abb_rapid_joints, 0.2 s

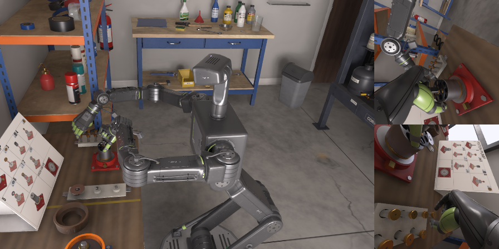R joints 73 54 -67 81 83 -53 -46, 625 -315 65, 38 -23 -89, 50 87 -1, 14, tips 15 26 124, 16 67 125, 6 44 75, -10 40 66, -22 39 60. L joints 92 5 -90 90 63 -51 -2, 497 -166 104, 51 1 -86, -4 100 -1, 43, tips 15 -7 124, 15 -86 126, 6 -45 63, -10 -42 56, -22 -42 51. Torso joints 359. Base. Camera 370 1039 992, -18 -82 -54, -98 17 6
T_ROB_R: MoveAbsJ [73.1,54.3,-67.0,81.1,83.1,-53.4,-46.3], vmax, fine, tool0;
T_ROB_R: g_MoveTo 13.9;
T_ROB_R: Set_thumb [15.0,26.5,124.1];
T_ROB_R: Set_index [15.5,67.2,125.0];
T_ROB_R: Set_middle [6.2,43.5,74.6];
T_ROB_R: Set_ring [-9.8,40.1,65.8];
T_ROB_R: Set_little [-21.6,38.7,60.0];
T_ROB_L: MoveAbsJ [92.2,5.4,-90.0,90.3,63.1,-51.1,-2.5], vmax, fine, tool0;
T_ROB_L: g_MoveTo 43.0;
T_ROB_L: Set_thumb [14.7,-7.3,124.4];
T_ROB_L: Set_index [15.2,-85.8,125.7];
T_ROB_L: Set_middle [6.1,-44.8,62.9];
T_ROB_L: Set_ring [-9.9,-42.3,56.0];
T_ROB_L: Set_little [-22.2,-41.8,50.7];
Set_torso [358.6];
Set_base [0.0,0.0,0.0];

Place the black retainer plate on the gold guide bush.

T_ROB_R: MoveAbsJ [72.9,54.3,-67.1,81.2,82.9,-53.2,-46.2], vmax, fine, tool0;
T_ROB_R: g_MoveTo 14.3;
T_ROB_R: Set_thumb [15.1,26.1,124.6];
T_ROB_R: Set_index [15.4,67.6,125.0];
T_ROB_R: Set_middle [6.1,43.5,74.6];
T_ROB_R: Set_ring [-9.9,40.0,66.3];
T_ROB_R: Set_little [-21.3,38.6,59.6];
T_ROB_L: g_MoveTo 48.0;
T_ROB_L: Set_thumb [14.7,-4.3,124.4];
T_ROB_L: Set_index [15.1,-89.5,125.6];
T_ROB_L: Set_middle [6.1,-44.1,68.4];
T_ROB_L: Set_ring [-9.9,-40.3,62.0];
T_ROB_L: Set_little [-22.2,-40.8,54.7];
